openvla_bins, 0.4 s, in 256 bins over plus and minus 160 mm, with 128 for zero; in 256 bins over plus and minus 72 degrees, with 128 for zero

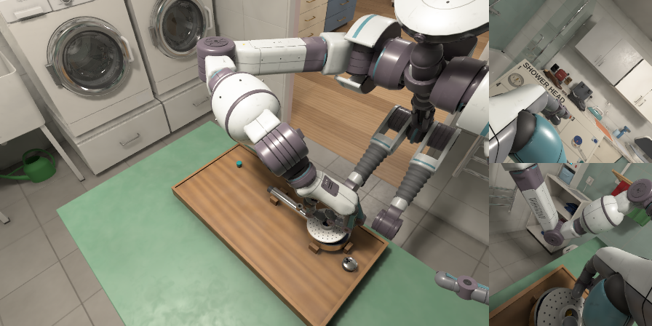R 208 145 705, 10 71 70, 89 25 -38, 16, tips 24 32 134, 25 84 135, 9 54 92. L 271 215 367, -94 -3 35, 29 -64 71, 119, tips 21 13 152, 30 -130 154, 6 -130 154. Camera 701, -5 -70 -71

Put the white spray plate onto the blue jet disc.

124 129 127 127 134 122 51 128 127 128 128 129 128 128 128 129 128 128 128 128 128 128 255 128 128 128 128 128 128 128 128 128
